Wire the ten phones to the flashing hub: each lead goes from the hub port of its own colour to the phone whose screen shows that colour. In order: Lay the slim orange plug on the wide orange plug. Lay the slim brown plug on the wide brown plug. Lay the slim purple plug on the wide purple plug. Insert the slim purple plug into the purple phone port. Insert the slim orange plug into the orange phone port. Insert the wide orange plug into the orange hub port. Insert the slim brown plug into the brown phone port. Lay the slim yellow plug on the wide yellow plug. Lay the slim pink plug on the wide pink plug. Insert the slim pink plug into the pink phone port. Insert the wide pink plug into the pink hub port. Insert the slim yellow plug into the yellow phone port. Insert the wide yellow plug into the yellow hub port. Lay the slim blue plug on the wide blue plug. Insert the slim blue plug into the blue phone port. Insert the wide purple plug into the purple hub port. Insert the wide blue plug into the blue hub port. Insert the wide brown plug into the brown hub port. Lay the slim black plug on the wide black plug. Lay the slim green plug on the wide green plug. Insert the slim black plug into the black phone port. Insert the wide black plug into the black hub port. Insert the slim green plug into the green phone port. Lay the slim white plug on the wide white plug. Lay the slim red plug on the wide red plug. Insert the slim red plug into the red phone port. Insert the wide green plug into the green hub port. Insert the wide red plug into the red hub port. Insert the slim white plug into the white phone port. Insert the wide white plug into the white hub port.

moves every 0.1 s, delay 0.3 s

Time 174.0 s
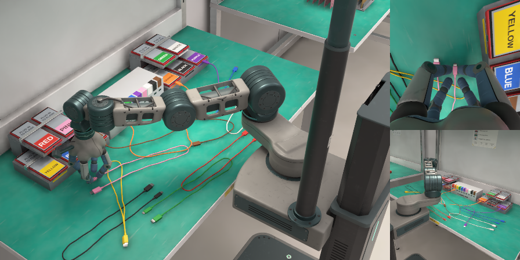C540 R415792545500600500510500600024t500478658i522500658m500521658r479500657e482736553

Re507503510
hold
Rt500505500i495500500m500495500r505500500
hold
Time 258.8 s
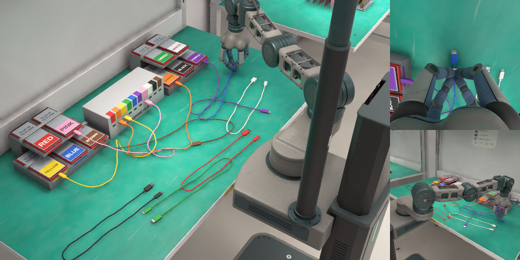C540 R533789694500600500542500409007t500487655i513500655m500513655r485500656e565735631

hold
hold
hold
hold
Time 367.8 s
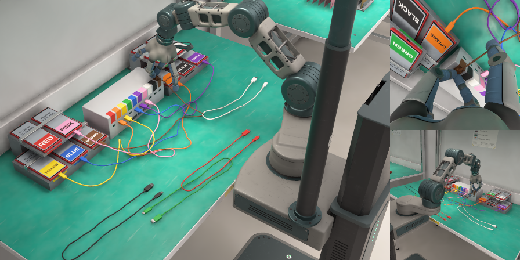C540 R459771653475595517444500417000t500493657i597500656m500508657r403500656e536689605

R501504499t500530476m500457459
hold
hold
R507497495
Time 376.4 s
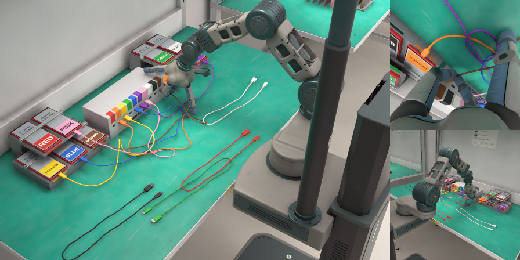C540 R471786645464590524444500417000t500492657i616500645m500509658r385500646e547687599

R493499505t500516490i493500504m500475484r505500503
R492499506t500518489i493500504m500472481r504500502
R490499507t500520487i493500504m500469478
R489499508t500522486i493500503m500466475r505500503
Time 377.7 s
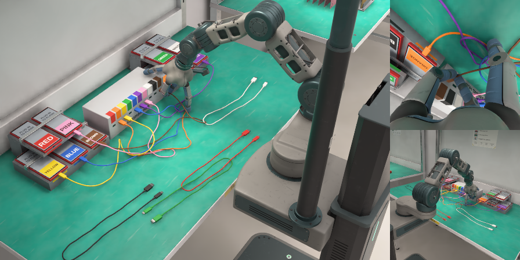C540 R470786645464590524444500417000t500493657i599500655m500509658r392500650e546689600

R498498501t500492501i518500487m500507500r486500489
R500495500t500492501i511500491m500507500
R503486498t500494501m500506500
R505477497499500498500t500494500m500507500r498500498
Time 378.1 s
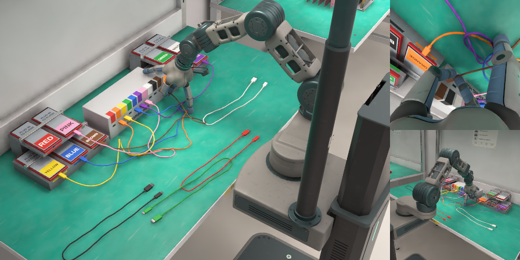C540 R470786645464590524444500417000t500491656i610500649m500510658r389500648e546689600

R510471493494500492500t500495500m500506500
R514471490490500485500
R513478490489500484500
R510487492491500487500
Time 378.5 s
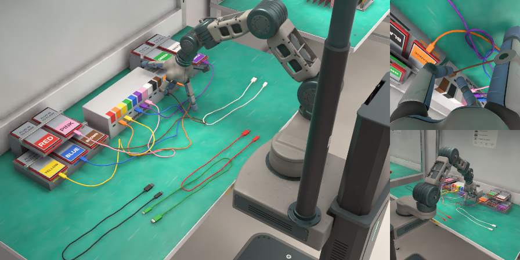C540 R470782645464590524444500417016t500482658i623500639m500517657r377500639e548686598

R506495496495501492500
hold
hold
hold
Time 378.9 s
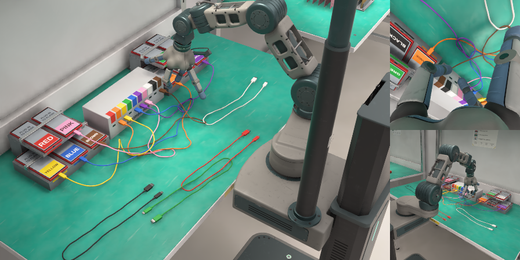C540 R477771641483598512444500417025t500478657i624500638m500522657r376500638e547683599

Rt500499500
Rt500490504i496500504m500510504r504500504
Rt500467507i487500510m500533507r514500510
Rt500448504i477500516m500556504r524500516
Rt500446496i474500515m500559496r525500515
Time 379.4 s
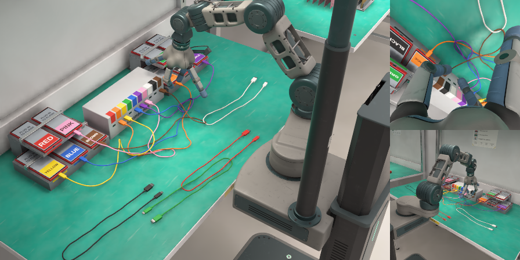C540 R477771640486598510443500418027t500477658i624500638m500523657r376500638e546683600

Rt500462493m500542493r518500510
hold
hold
Rt500498499
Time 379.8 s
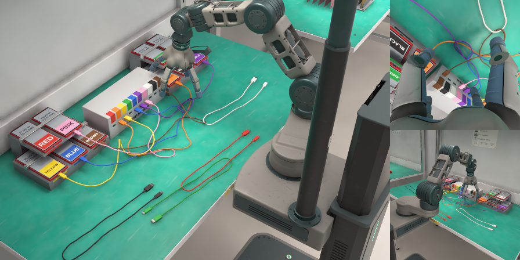C540 R477771640486598510443500418142t500419661i600500655m500580662r400500654e546683600

Rt500505500i493500501m500495500r507500500
R499500496499499500500t500512500i487500501m500488500r513500500
R499501491499498500500t500512500i488500500
R498501488500498500500t500511499i489500499m500490499r511500499
R498501486500498500500t500511499i490500499m500490499r511500499
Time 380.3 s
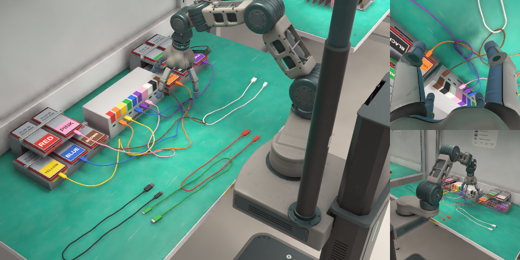C540 R477771640486598510443500418160t500409658i592500657m500592658r408500658e546683600

R497502483500497499500t500511500i489500500m500489500r511500500
R497503480499497499500t500513500i488500500m500488500r512500500
R496502477499496499500t500513500i488500500m500488500r513500500
R497502475499496499500t500512500i488500500m500488500r512500500
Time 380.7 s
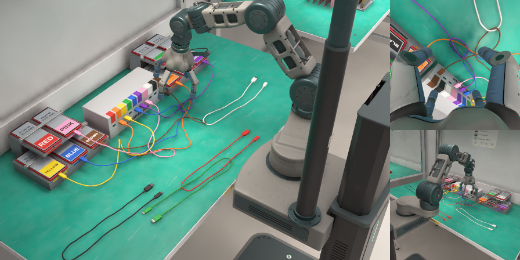C540 R477771637486599509445500416137t500423657i579500658m500579658r421500658e546682598

R496502474499496499500t500512500i488500500m500488500r512500500
R496503474499496499500t500512500i488500500m500488500r512500500
R496503474500496499500t500512500i488500500m500488500r512500500
R496503474500496499500t500512500i488500500m500488500r512500500e500502489
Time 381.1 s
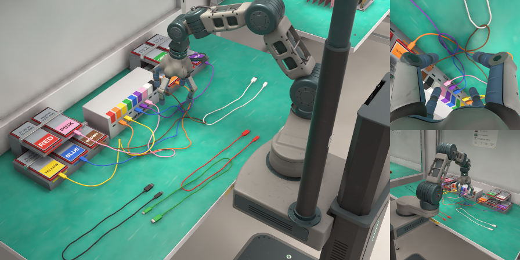C540 R475773626487599508450500413104t500441657i563500657m500564658r438500657e545681595

R496502474499495499500t500512500i488500500m500488500r512500500
R497502475499495499500t500512500i488500500m500488500r512500500
R496503475499496499500t500512500i488500500m500487500r512500500
R495503474499496499500t500512500i488500500m500487500r512500500
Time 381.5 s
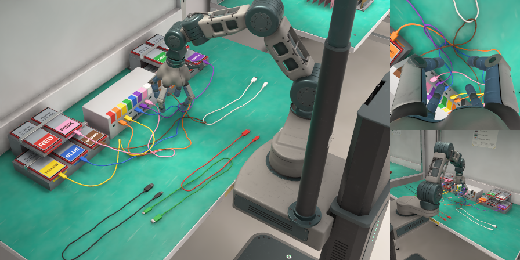C540 R474774615488599507455500411074t500456657i549500658m500549658r452500658e545680590

R496502474499496499500t500511500i488500500m500487500r512500500
R497502474500496499500t500505500i487500500m500487500r512500500
R496503474500496499500t500504499i494500498m500494498r505500498
R496503474499496499500t500514494i480500491m500480491r520500491
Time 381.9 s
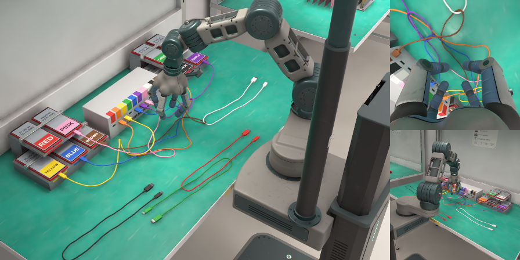C540 R473775605489599505461500408048t500470658i536500658m500536658r464500658e544680587

R496503475499496499500t500504499i494500498m500493498r506500498
R496502474499495499500t500509495i483500492m500483492r517500492
R496502474500495499500t500493503i507500504m500507504r494500504
R496503474500496498500i508500505r492500505
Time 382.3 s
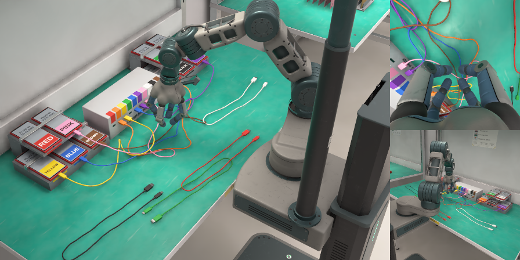C540 R471776593490599504467500406020t500482656i521500655m500520655r479500655e542679583

R497503474500496498500i509500505
R496503474499496499500e495504491
R496502475499496499500
R497502475499496499500
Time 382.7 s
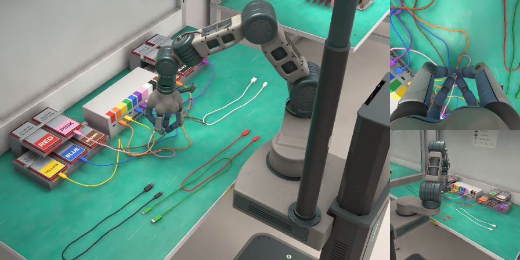C540 R470777582492600503473500404017t500481656i517500655m500517655r483500655e539679580

R496503474500496499500
R496503474500496499500
R496502474500496499500
R496503475499496499500
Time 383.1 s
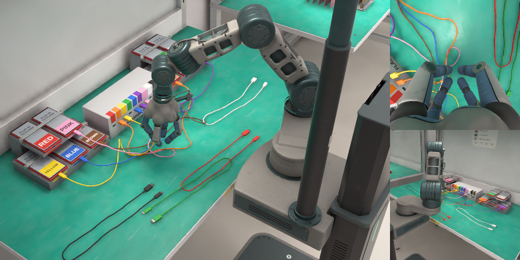C540 R468778572493600502478500402023t500479657i521500657m500521657r479500658e537680576

R496503475499496499500
R496502474500496499500
R496502474500495499500
R496503474500495499500
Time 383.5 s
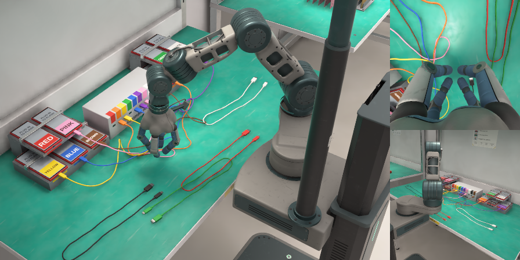C540 R467779561495600501484500401023t500479657i521500657m500521657r479500658e533681572

R496503474500496499500
R496502474500496499500e492506489
R496502474499496499500e494508490
R497503475499496499500
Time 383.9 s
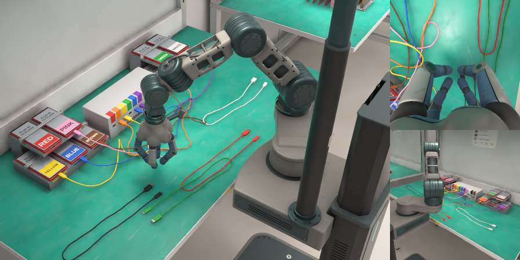C540 R465781548496600501491500400023t500479657i521500657m500521657r479500658e529683567

R497503475500496499500
R496503474500496499500
R496503473500496499500
R496503474500496499500
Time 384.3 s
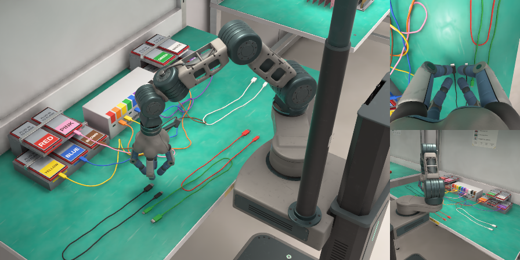C540 R464782537498600500497500400023t500479657i521500657m500521657r479500658e525686563

R496502481500497499500
R498501489499498500500
R499500495499499500500
hold
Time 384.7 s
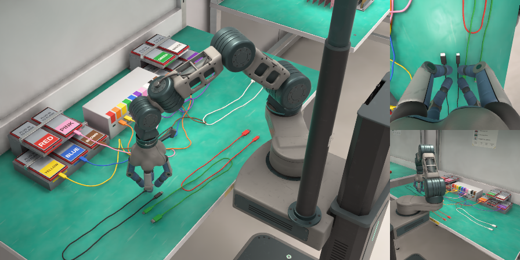C540 R463783527499600500503500400023t500479657i521500657m500521657r479500658e521688557

R500500499
hold
hold
hold
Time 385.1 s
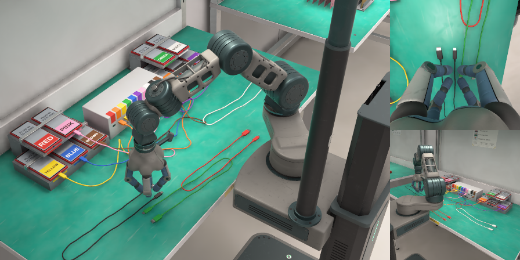C540 R462783523500600500505500400023t500479657i521500657m500521657r479500658e519689556

R505505506
R510511512
R514518516
R514521516
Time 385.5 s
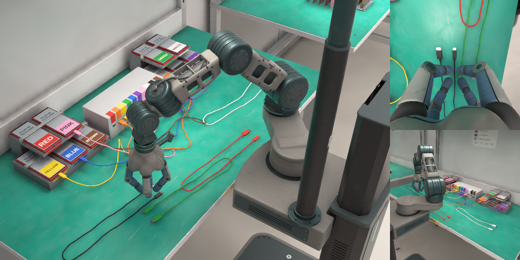C540 R462784523500600500505500400023t500479657i521500657m500521657r479500658e519689556

R509520511
R503517505
R501512501
R501507500
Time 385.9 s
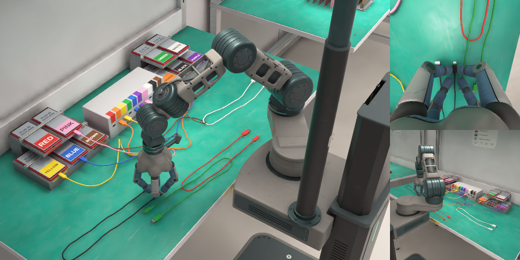C540 R467790528500600500505500400023t500479657i521500657m500521657r479500658e522688558

hold
hold
Rt500504500i496500500m500496500r505500500
hold
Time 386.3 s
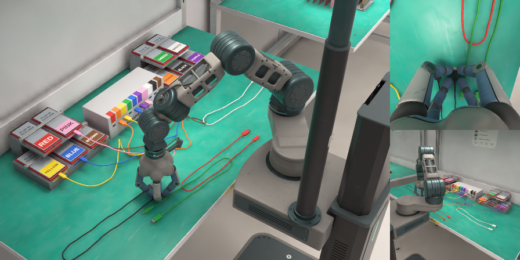C540 R468796530500600500505500400023t500479657i521500657m500521657r479500658e521690558

Rt500504500i495500500m500496500r505500500
R500501500t500505500i495500500m500496500r506500499
Rt500502499i496500498m500497498r505500497
Rt500504497i492500495m500493496r509500495
Rr507500496
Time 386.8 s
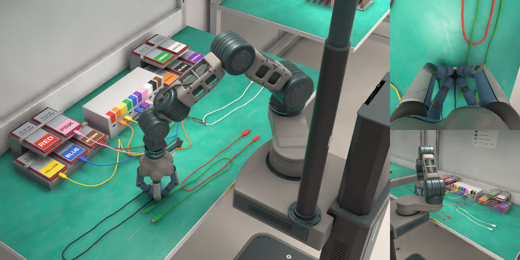C540 R468796530500600500505500400017t500482657i518500658m500518657r481500658e521690558

Rt500504498i493500497m500494498
Rt500503499i494500498m500494498r507500498
Rt500503499i494500498m500493497r508500497
Rt500504499i493500497m500492496r509500496
R500501500t500504498i492500496m500491495r510500495
R498496500t500505498i491500495m500490495r511500494
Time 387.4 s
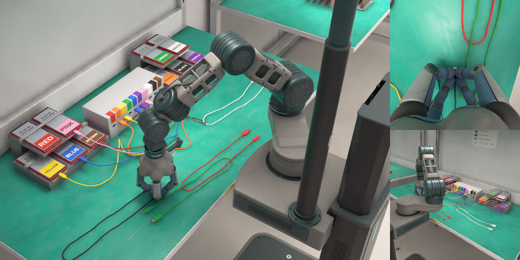C540 R468795530500600500505500400009t500487655i513500655m500515656r486500656e521690558

R495490500t500505497i490500494m500488494r512500493
R488486501500499500500t500506497i488500494m500487493r513500493e498501502
R482488501500498500500t500507496i487500493m500486492r514500492
R477492502500497500500m500485491
R475494501500497500500
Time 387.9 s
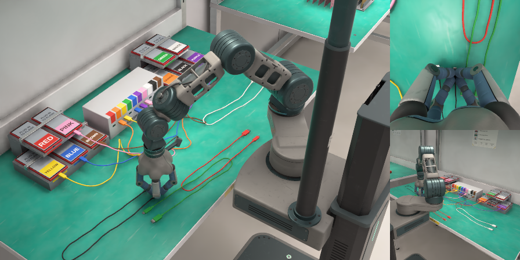C540 R467793530500600500505500400008t500487655i513500655m500515656r487500656e521689558

R480497501500498500500r514500492
R488498500
R494499500
hold
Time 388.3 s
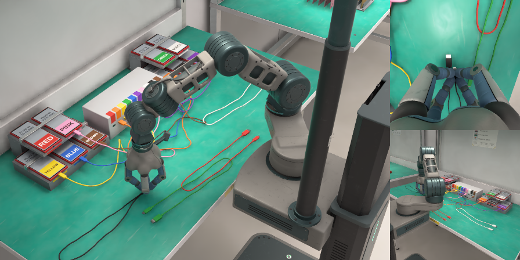C540 R458789530500600500509500400009t500488655i512500655m500515656r487500656e516692558

hold
hold
hold
R504503506500499500500
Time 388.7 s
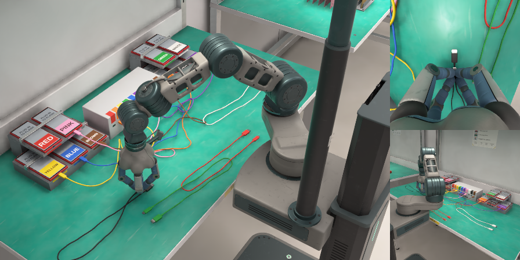C540 R455789530500600500510500400009t500488655i512500655m500515656r487500656e513693558

R508507511
R509508512
R507507510
R505505507
R503504504
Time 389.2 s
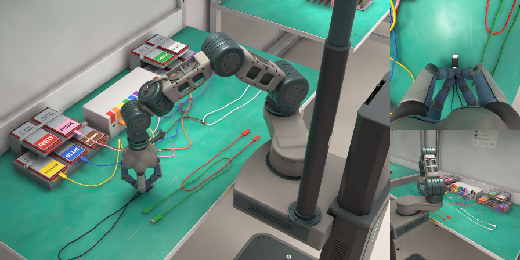C540 R456790532500600500510500401009t500488655i512500655m500515656r487500656e515692559

R502502502
hold
hold
Rm500485492
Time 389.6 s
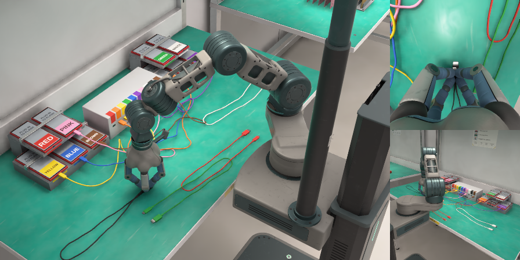C540 R458793536500600500510500401009t500488655i512500655m500515656r487500656e516692560

Rt500503498i492500495m500490494r509500495
Rt500496501i502500500m500499499r499500499
Rt500492502i508500502m500505501r492500501
Rt500491503i510500503m500507502r491500502
Ri508500502
R500498499i503500501m500503501
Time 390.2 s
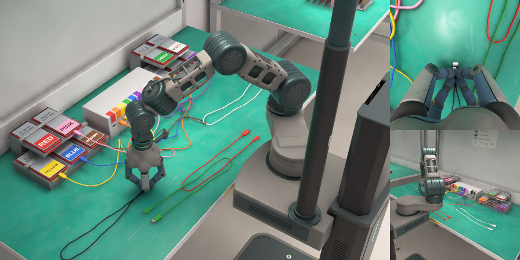C540 R459793536500600500510500401009t500487655i512500655m500515656r487500656e516692561

R498489497i501500500
R495480494
R492476491
R490478489
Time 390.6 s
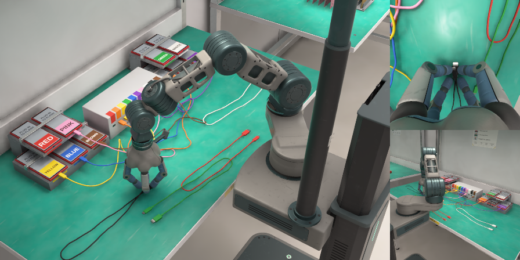C540 R458793536500600500510500401023t500478658i521500657m500521658r479500657e516692560

R492484490
R495491494e499503498
R498496498
R499499499
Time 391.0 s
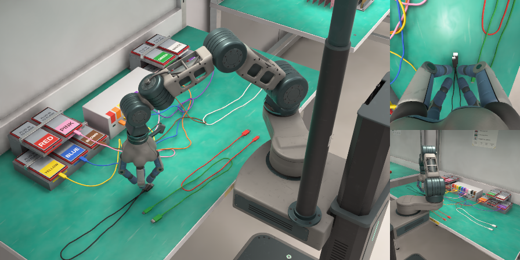C540 R456785533500600500510500401024t500478658i521500657m500521658r479500657e516689560

hold
hold
hold
R501500499500509500500
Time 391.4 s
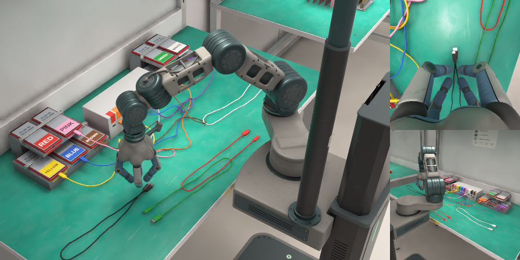C540 R454781530500600500510500401024t500478658i522500657m500521658r479500657e515690559

R503500498500519500500
R505500497500529500500
R506501497500537500500
R506501496500541500500
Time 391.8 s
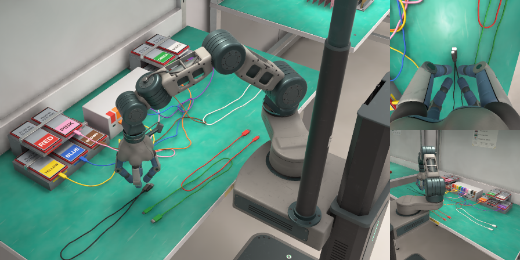C540 R454781530500600500501500400024t500478658i522500657m500521658r479500657e515690559

R506501496500543500500e505503498
R507501496500544500500
R507501496500544500500
R506501495500543500500
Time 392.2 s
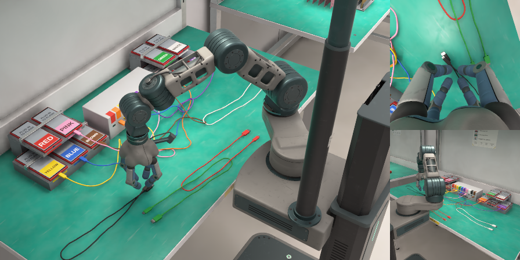C540 R457781528500600500449500414024t500478658i522500657m500521658r479500657e517689558

R506501496500543500500
R507501496500543500500
R507501496500544500500e506503498
R506501496500544500500
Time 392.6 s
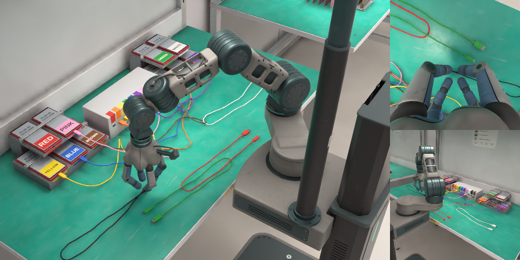C540 R459782527500600500411500454024t500478658i522500657m500521658r479500657e519690558

R507501495499543500500
R507501495499543500500
R506501496500544500500
R506501496500544500500e506501498
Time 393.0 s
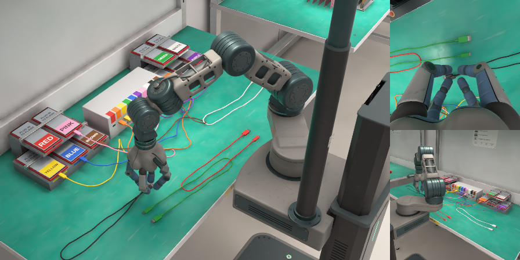C540 R462782525500600501401500517024t500478658i522500657m500521658r479500657e521690557

R506501496500543500500e504500498
R507501496500543500500e503496499
R506501496500542500500
R505501496500534500500
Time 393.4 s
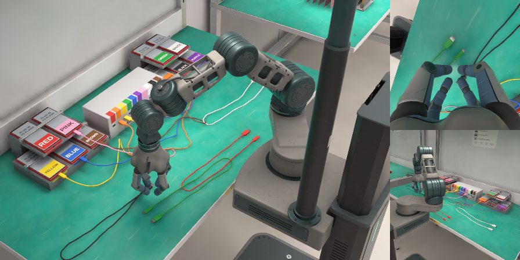C540 R465783523500600500437500578024t500478658i522500657m500521658r479500657e523690556

R504500497500525500500e501495500
R503500499500516500500e499495500
R501500499500509500500
R501500500500504500500
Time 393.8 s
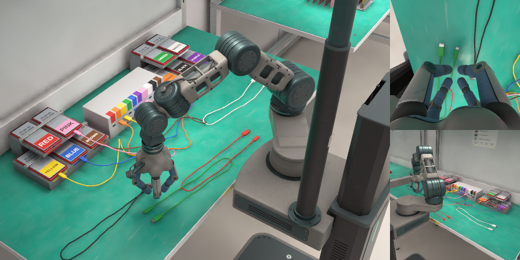C540 R467783522500600500483500599024t500478658i522500657m500521658r479500657e524689555

hold
hold
hold
hold
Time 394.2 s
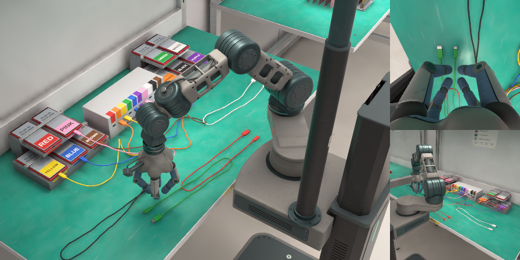C540 R468783521500600500500500600024t500478658i522500657m500521658r479500657e524688555

R494505494499501500500
R488511488
R484518485500501500500
R484522485500501500500
R489521490
